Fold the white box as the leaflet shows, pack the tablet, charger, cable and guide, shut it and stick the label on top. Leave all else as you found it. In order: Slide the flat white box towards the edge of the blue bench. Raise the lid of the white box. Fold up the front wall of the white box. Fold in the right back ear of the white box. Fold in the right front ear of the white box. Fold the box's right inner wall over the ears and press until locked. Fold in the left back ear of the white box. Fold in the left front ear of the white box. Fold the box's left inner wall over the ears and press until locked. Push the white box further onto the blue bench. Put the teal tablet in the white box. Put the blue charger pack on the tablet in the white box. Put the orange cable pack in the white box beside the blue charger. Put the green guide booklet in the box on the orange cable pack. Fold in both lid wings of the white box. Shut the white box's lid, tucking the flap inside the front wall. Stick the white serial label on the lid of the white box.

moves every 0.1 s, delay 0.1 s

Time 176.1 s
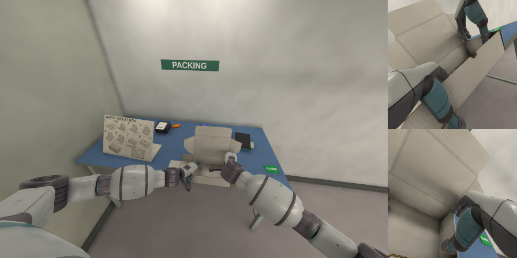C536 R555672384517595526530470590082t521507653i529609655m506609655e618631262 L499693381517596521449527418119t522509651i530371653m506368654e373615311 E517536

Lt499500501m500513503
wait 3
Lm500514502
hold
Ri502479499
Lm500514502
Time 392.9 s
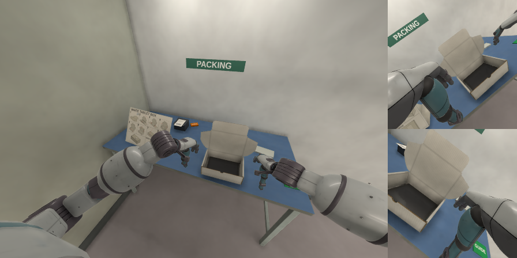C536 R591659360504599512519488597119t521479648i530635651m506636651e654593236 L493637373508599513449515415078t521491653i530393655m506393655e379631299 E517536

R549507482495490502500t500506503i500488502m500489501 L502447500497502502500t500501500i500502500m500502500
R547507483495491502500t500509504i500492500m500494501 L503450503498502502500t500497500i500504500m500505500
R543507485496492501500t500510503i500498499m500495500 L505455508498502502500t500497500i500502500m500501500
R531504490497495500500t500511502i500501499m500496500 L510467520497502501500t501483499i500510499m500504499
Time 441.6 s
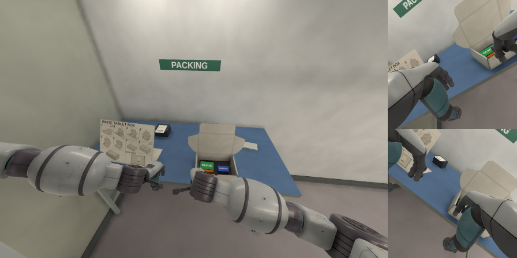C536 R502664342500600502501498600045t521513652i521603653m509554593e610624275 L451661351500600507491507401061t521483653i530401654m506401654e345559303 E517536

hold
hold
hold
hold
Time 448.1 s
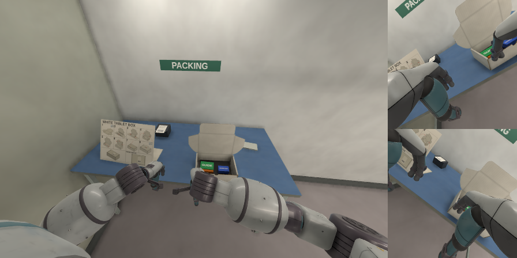C536 R502664343500600502501498600119t522486652i529630654m507627654e610624276 L452660351500600507491507401061t521483653i530401654m506401654e358633253 E517536

hold
R507500503501500501500t500507502i500499501m500499500 L502499507499500499500
R516499506501500502500t500510501i500495501m500495500 L505498516499500497500
R530498511502500504500t500512501i500493501m500492500 L510497530499500495500
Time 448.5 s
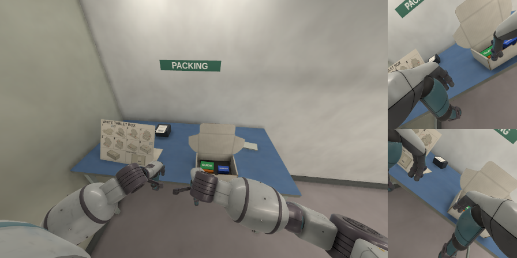C536 R503664343500600502501498600119t522487652i530629654m506630654e612624276 L452660352501600507491507401061t521483653i530401654m506401654e359634254 E517536

R541497515503500505500t500511500i500491501m500490500e536486476 L514496540499500493500
R549496518503501506500t499511500i500490500m500489500e540482472 L516495547499500492500
R550496519503501506500t499511500i500490500m500489500e538482469 L516495550499499492500
R550496520504501506500t500511500i500490500m500489500e535483467 L516494550499499492500
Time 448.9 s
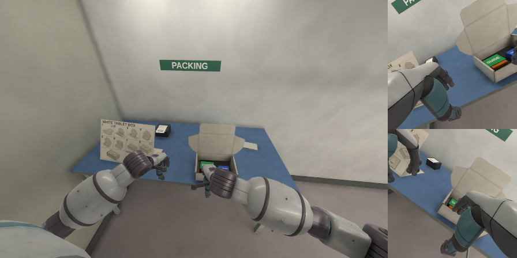C536 R518662349494600506502494600095t522503653i529618655m506618654e625619266 L458659368510599505492505400061t521483653i530401654m506401654e366637266 E517536

R550496519504500506500t500506500i500490500m500490500e533482468 L516494550499500491500
R551496519504500506500t500505500i500490500m500490500e530482469 L517495550500500491500
R551496519503501507500t500503500i500490500m500495500e527482471 L516495550500499491500
R550496519503501507500t500503500i500496500m500495500e524481473 L516494550500499491500
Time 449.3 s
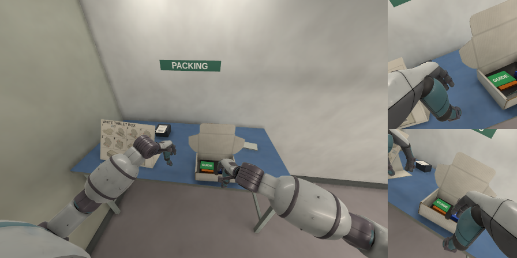C536 R540661357485598511503489599072t521513653i529605655m506605654e639611253 L465656389523597502493504400061t521483653i530401654m506401654e377641281 E517536

R551497519504501506500t500503500i500496500m500496500e521482475 L516495550499499492500
R550496519504501506500t500501500m500499500e518483477 L517496550499499492500
R550497519504501507500t501511499i500491499m500497499e516483479 L517496550500499492500
R550496520504500506500t500502500i501500500m500499500 L516495550500499492500
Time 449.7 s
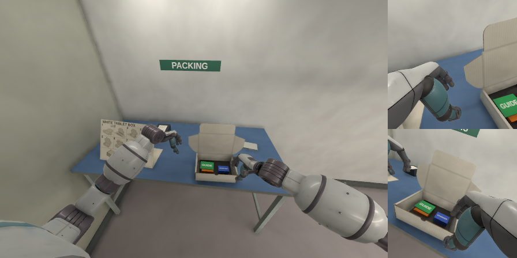C536 R561659365477596516505485599063t521516653i529599655m506600654e648603242 L473654411534594500494502400061t521483653i530401654m506401654e390641295 E517536

R548496521503500506500t500507500i500497500m500496500 L515496547500499492500
R539496528501501506500t500496500i500504500m500500501 L512498538500499493500
R530496536500501505500 L508499527500499495500
R520495545498501505500t500496500 L504500514
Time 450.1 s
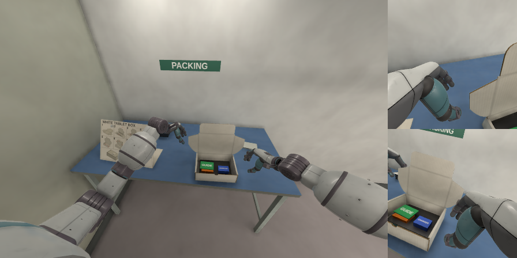C536 R581657375468593520507481598054t522522653i530595655m506597654e652596239 L480652430545589499495501400061t521483653i530401654m506401654e402639308 E517536

R513495550496501504500e487491541 L500500505
R509495553495501504500e483492546
R509494553495501504500e479494546 L500500500
R510496553495501504500e475498546
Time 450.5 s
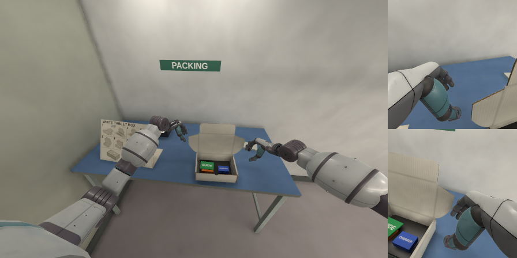C536 R588655396461591516509487599060t521518653i530598654m506598655e647592255 L481651434547588499496501400061t521483653i530401654m506401654e405638310 E517536

R510495552495502503500e472498545
R509497547496502503500e471499542
R507497539497501503500
R505497525498501501500
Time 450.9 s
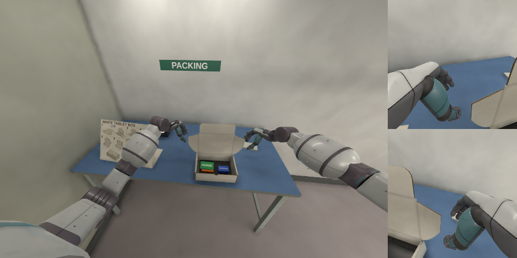C536 R592653417455589509511495599060t521518653i530598654m506598655e636591275 L482652434547588499496501400061t521483653i530401654m506401654e405638310 E517536

R502499512499501500500
R501500504
hold
hold
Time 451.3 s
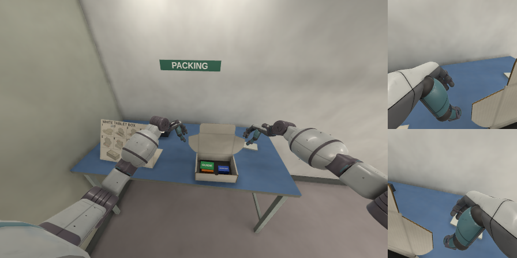C536 R593652425454588507512498599060t521518653i530598654m506598655e630591282 L482652434547588499496502400061t521483653i530401654m506401654e405638310 E517536

hold
R495501502501500500500 L504500503501500500500
R490500505 L510500505
R485500506501500500500 L517500505502500500500
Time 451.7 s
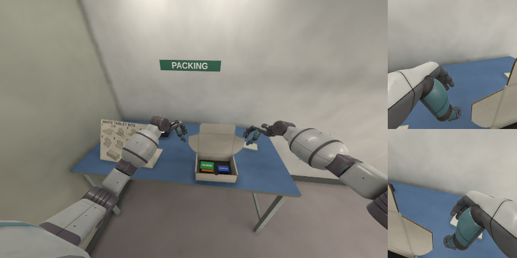C536 R593652425454588508512497599060t521518653i530598654m506598655e630592282 L482652434547588500496502400061t521483653i530401654m506401654e405638310 E517536

R483500505502500500500 L519500503503500500500
R485500499503501498500 L514499496503499502500
R490497491503502496500 L508497488503497504500
R495493483504504493500e519488485 L503494480505495506500
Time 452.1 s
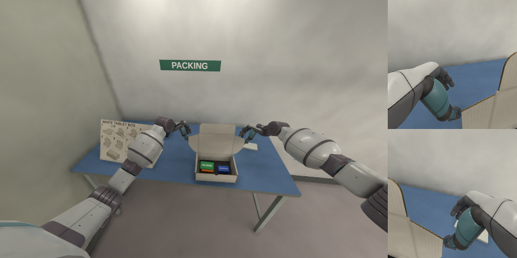C536 R586652426455589511512494599060t521518653i530598654m506598655e628592282 L489652435546589503496505400061t521483653i530401654m506401654e409639311 E517536

R497494479504506490500 L500493476506494509500
R496494478505507488500 L500494476506493511500
R494495481504507488500 L501494480506493512500
R493495484503507488500 L504495482505493512500
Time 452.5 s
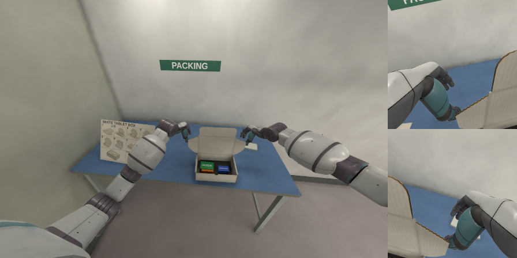C536 R585650420469593520519486597059t521518653i530598654m506598655e636589276 L489649427534593514504514401061t521483653i530401654m506401654e408643306 E517536

R492494487502507489500 L506494485504493511500
R493494489502505491500 L506495488502495509500
R494496491501503495500t501499500 L505496491501497506500
hold
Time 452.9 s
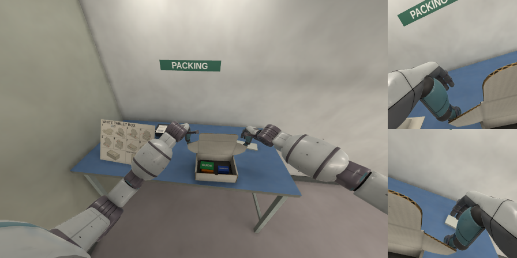C536 R583647414486596526525478594059t521518653i530598654m506598655e638591272 L490647420518596523510521403061t521482653i530401654m506401654e410645304 E517536

R498500499499501499500 L501499499
Rt500498501 L500500500t501500501
hold
hold
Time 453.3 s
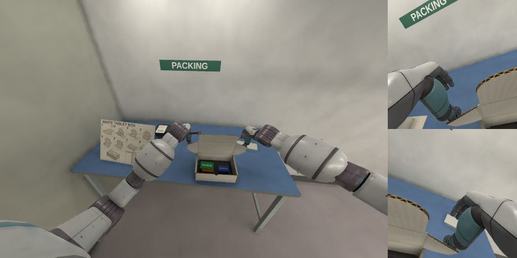C536 R582647413488596526526478594060t522518653i530598654m506598655e638591272 L491646419516596523511522403061t521482653i530401654m506401654e411645304 E517536

hold
R502501499500498502500 L499501500499502498500
R503504499499496505500e504495497 L498503501498504495500
R505507500498494509500t500499499 L496507501497506492500t499501499
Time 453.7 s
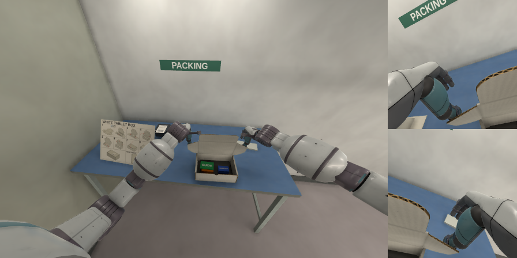C536 R582647413487596525525479594060t522518654i530598654m506598655e638591272 L491646419517596523510521403060t522482654i530401654m506401654e411645304 E517536

R507508500497492512500 L495509501496508489500
R508510500497490514500t499498499 L494510501495509486500
R508509500497490514500 L494509501495510486500
R508507501498493512500 L495507501496508489500
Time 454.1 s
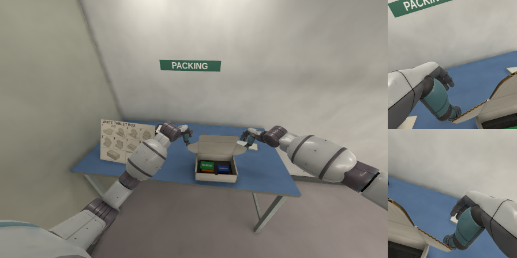C536 R583650412470593519517486598060t522518653i530598654m506598655e640588271 L490650419533593514502514401060t522482653i530401654m506401654e405645301 E517536

R506504501499495508500 L496505501498505492500
hold
Lt500501500
R500499500500500501500
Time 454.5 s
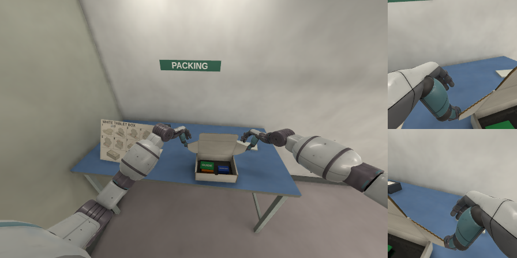C536 R585652412457589514511490599060t521517653i530598654m506598655e640588270 L489652419545589507495510401061t521482653i530401654m506401654e402645299 E517536

hold
Rt500499501
R500500499
hold
